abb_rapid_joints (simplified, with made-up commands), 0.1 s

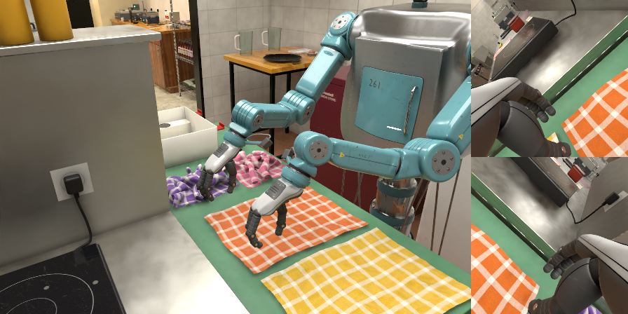R joints 44 0 -24 71 1 -73 24, 619 -112 85, 0 0 -100, 100 0 0, 45, tips 15 17 124, 21 77 125, 4 77 125. L joints 45 1 -26 71 3 -73 26, 619 109 85, 0 0 -100, -100 0 0, 45, tips 15 -17 124, 21 -77 125, 4 -77 125. Torso joints 363. Base. Camera 1006 643 601, -45 -78 -44, -86 51 -3
T_ROB_R: MoveAbsJ [43.9,0.3,-24.2,71.4,1.2,-73.1,23.8], v10, fine, tool0;
T_ROB_R: g_MoveTo 45.1;
T_ROB_R: Set_thumb [15.1,16.8,124.4];
T_ROB_R: Set_index [21.1,76.8,125.4];
T_ROB_R: Set_middle [4.2,77.0,125.3];
T_ROB_L: MoveAbsJ [44.5,1.3,-26.4,71.2,2.5,-72.9,25.7], v10, fine, tool0;
T_ROB_L: g_MoveTo 44.8;
T_ROB_L: Set_thumb [15.2,-16.9,124.5];
T_ROB_L: Set_index [21.1,-76.9,125.4];
T_ROB_L: Set_middle [4.2,-76.6,125.3];
Set_torso [363.3];
Set_base [0.0,0.0,0.0];

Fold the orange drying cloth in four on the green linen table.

T_ROB_R: MoveAbsJ [43.9,0.1,-23.4,73.7,0.7,-74.9,23.2], v150, fine, tool0;
T_ROB_R: g_MoveTo 45.5;
T_ROB_R: Set_thumb [15.2,16.5,124.5];
T_ROB_R: Set_index [21.0,76.9,125.4];
T_ROB_R: Set_middle [4.2,76.4,125.4];
T_ROB_L: MoveAbsJ [44.5,0.9,-25.3,73.6,1.7,-75.0,24.8], v150, fine, tool0;
T_ROB_L: g_MoveTo 45.0;
T_ROB_L: Set_thumb [15.4,-16.5,124.5];
T_ROB_L: Set_index [21.0,-76.9,125.4];
T_ROB_L: Set_middle [4.2,-76.8,125.4];
Set_torso [348.4];
Set_base [-0.2,-0.2,0.0];
